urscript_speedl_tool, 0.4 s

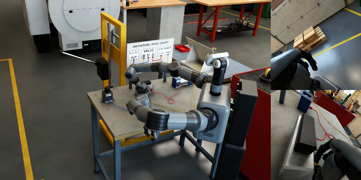R 81 1036 1847, -3 100 6, 100 3 1, 0, tips 15 39 106, 25 56 110, 6 45 64, -14 43 57. L 116 970 1213, -4 100 0, -66 -3 75, 13, tips 17 -26 108, 26 -67 109, 6 -43 75, -13 -40 67. Base. Camera 1070, 1 48 88, 100 -3 0

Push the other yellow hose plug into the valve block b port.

speedl(in_tool([-0.011, 0.006, -0.001, 0.00, 0.00, 0.00]), a=5) # right
rq_move(255) # right
set_thumb([0.000, 0.000, 0.000]) # right
set_index([0.000, 0.000, 0.000]) # right
set_middle([0.000, 0.000, 0.000]) # right
set_ring([0.000, 0.000, 0.000]) # right
speedl(in_tool([0.000, 0.000, 0.000, 0.00, 0.00, 0.00]), a=5) # left
rq_move(221) # left
set_thumb([0.000, 0.000, 0.000]) # left
set_index([0.000, 0.000, 0.000]) # left
set_middle([0.000, 0.000, 0.000]) # left
set_ring([0.000, 0.000, 0.000]) # left
set_base([0.000, 0.000, 0.000])
